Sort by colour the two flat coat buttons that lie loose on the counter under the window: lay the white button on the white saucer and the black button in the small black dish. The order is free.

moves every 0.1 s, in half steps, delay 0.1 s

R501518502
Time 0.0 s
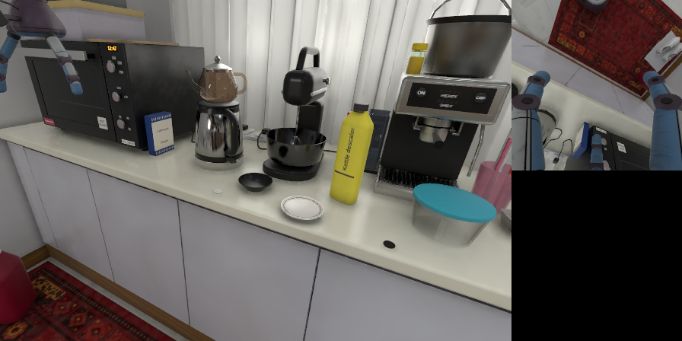C524 R396523392500600500411500545142t500418647i571541647m429541647e401464371

hold
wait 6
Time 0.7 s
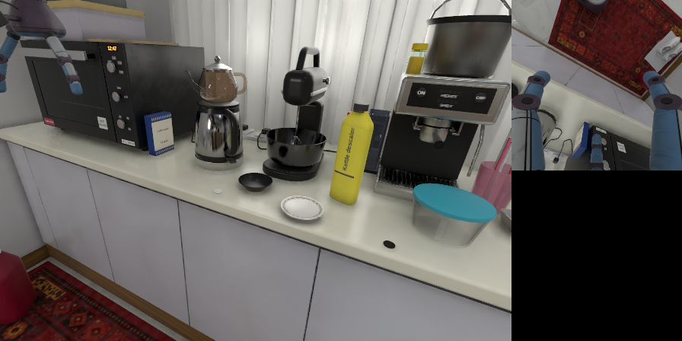C524 R396523392500600500411500545142t500418647i571541647m429541647e401464370

hold
R505518504
R529518509t500506500i495497500m505497500
R559518517t500512500i490494500m510494500
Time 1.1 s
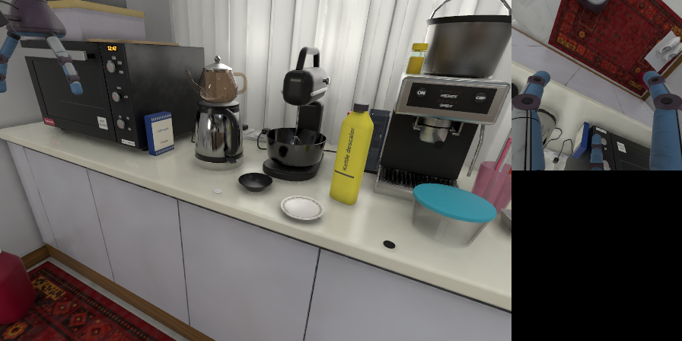C524 R396523392500600500411500545142t500418647i571541647m429541647e401464371

R592518526t500511500i490494500m510494500
R612518534t500509499i491495499m509495499
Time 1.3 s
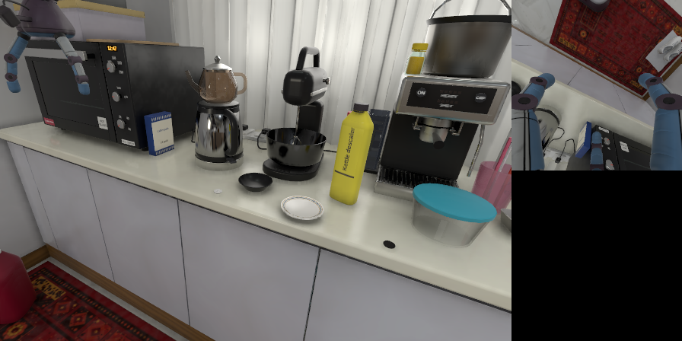C524 R402523394500600500411500545129t500427647i563536647m437536647e404464372

R623518536t500506500i491495500m509495500
R626518536t500505500i490495500m510495500
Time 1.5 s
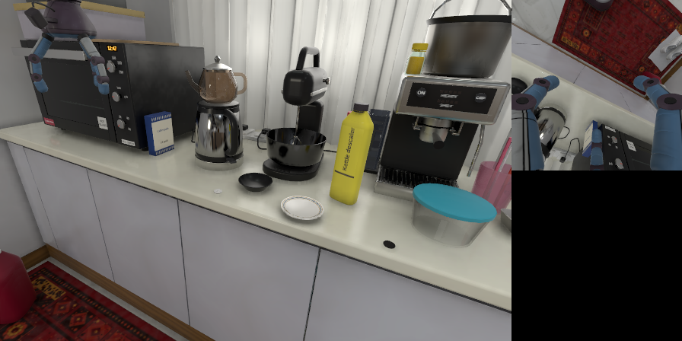C524 R412523397500600500411500545118t500433647i558533647m442533647e412464374

R626520536t500506500i490494500m510494500
R626520536t500507500i490494500m510494500
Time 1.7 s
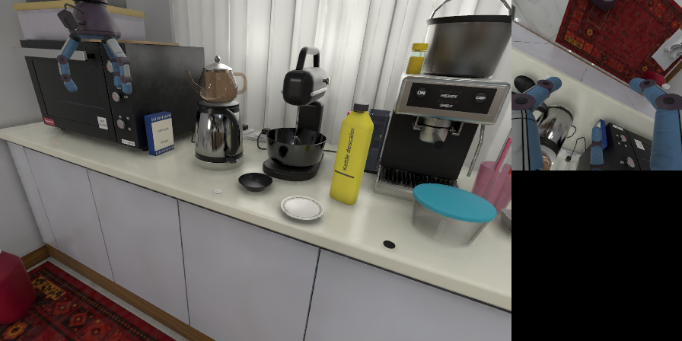C524 R423523400500600500411500545107t500436647i552530647m448530647e422464377

R626520536t500508500i490494500m510494500
R626520536t500508500i490494498m510494498
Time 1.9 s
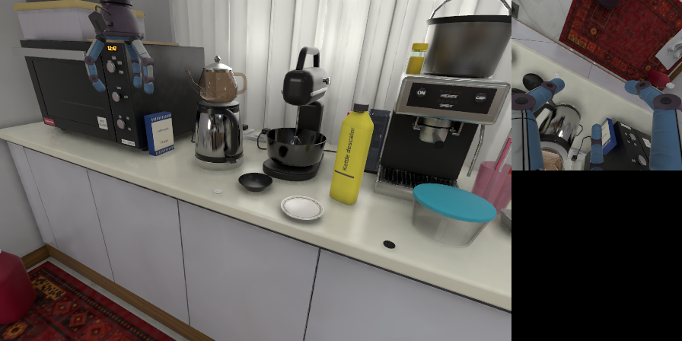C524 R434523403500600500411500545094t500440647i546526647m454526647e431464381

R626520536t500508500i490494494m510494494
R626520536t500508500i490494490m510494490
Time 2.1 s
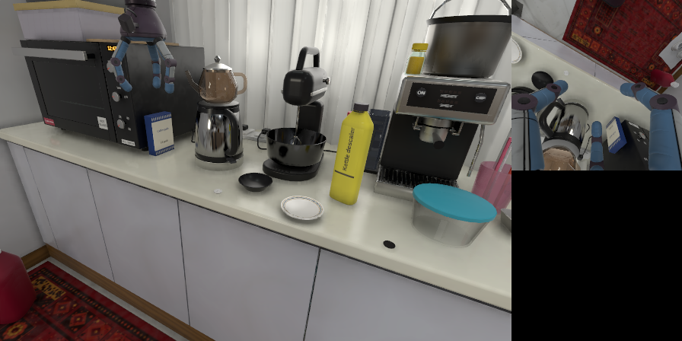C524 R445523406500600500411500545081t500446647i539523646m461523646e441464384

R625522534t500508500i489494488m511494488
R622522534t500511495i490494492m510494492
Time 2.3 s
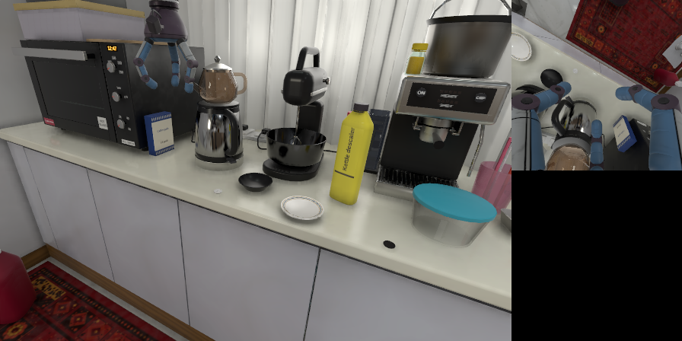C524 R456522409500600500411500545066t500451647i532518639m468518639e451464387

R607522530t500512491i496498496m504498496
R584522526t500511489i497499499m503499499
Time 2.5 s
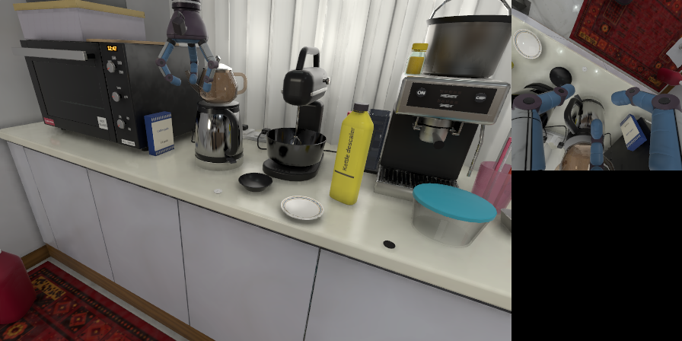C524 R467522412500600500411500545052t500458644i526515634m474515634e460464390

R550522516t500512490i497498499m503498499
Rt500509495i499499499m501499499
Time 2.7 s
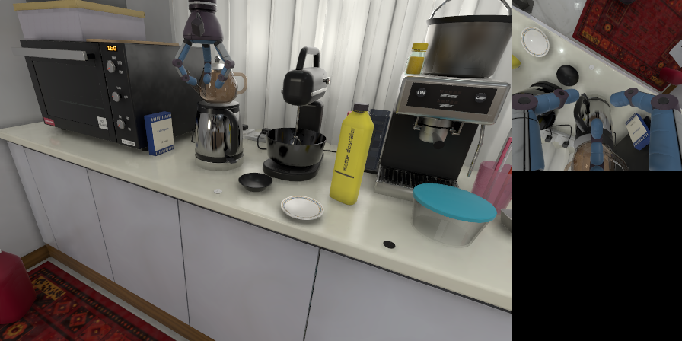C524 R474522414500600500411500545046t500466637i525515633m475515633e467464393

Rt500503502i494496497m506496497
Rt500494503i499499500m501499500
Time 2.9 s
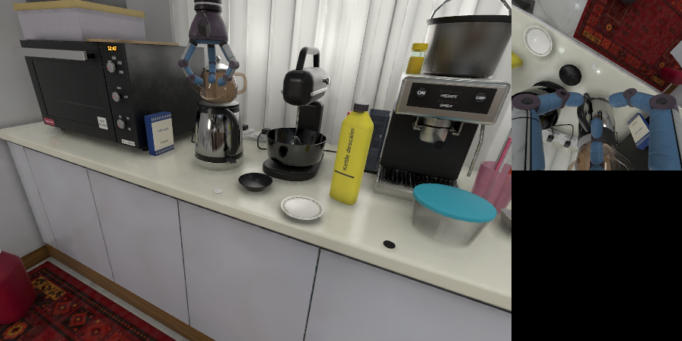C524 R475522415500600500411500545039t500472633i524514632m476514632e470464394

Rt500499499i500500501m500500501
Rt500502496
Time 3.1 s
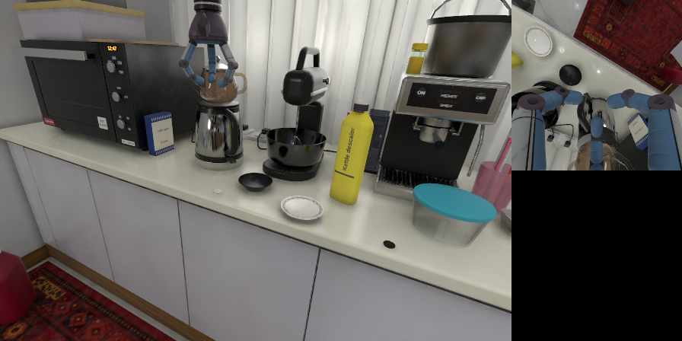C524 R475522415500600500411500545039t500468636i522512632m478512632e470464394

Rt500504497
R504522502t500503499
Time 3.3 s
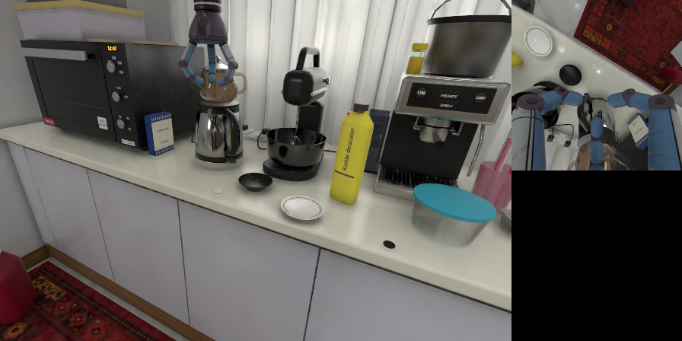C524 R475522415500600500411500545038t500470633i523513633m477513633e470464394

R513522508t500503500
R520522511t500502500
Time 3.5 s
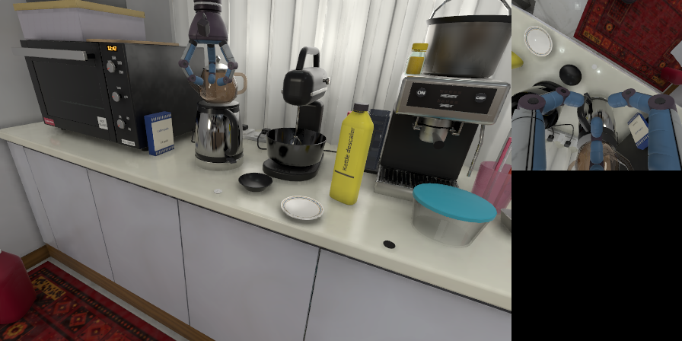C524 R475522415500600500411500545037t500472633i523513633m477513633e470464394

R519522509
hold
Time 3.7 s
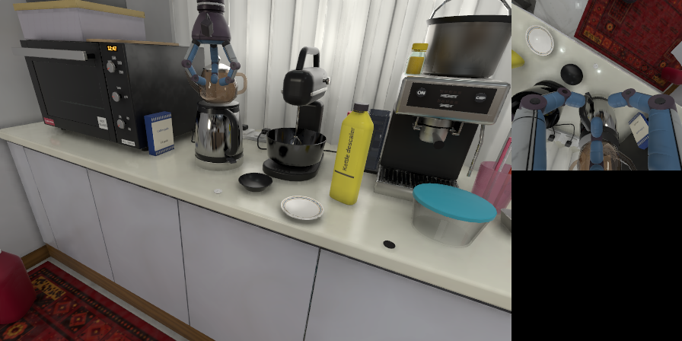C524 R477522416500600500411500545037t500473633i523513633m477513633e471464395

R504522502
hold
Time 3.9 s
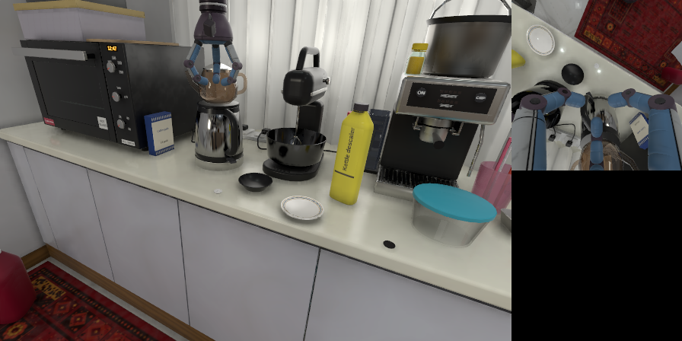C524 R478522416500600500411500545037t500474633i523513633m477513633e472464395

hold
R501524502
R501528502
R501536502e489514478
R502548503e489524478
